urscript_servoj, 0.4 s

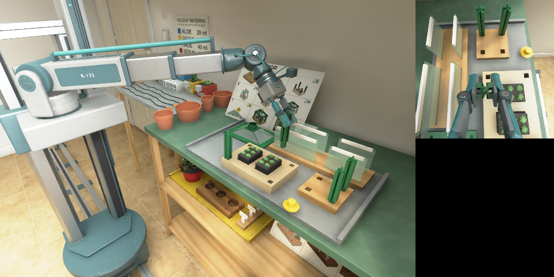R joints -45 93 131 135 -31 -65 -129, 711 515 1015, 66 0 -75, 0 -100 0, 19. Torso joints 656. Base. Camera 1058 -111 1343, -67 56 -49, 66 75 -4
servoj([-0.7883, 1.6253, 0.131, 0.135, -0.5385, -1.1341, -2.2486])
rq_move(206)
set_torso([0.656])
set_base([0.000, 0.000, 0.0000])

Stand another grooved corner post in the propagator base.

servoj([-0.8992, 1.6153, 0.093, 0.097, -0.5845, -1.1867, -2.1420])
rq_move(254)
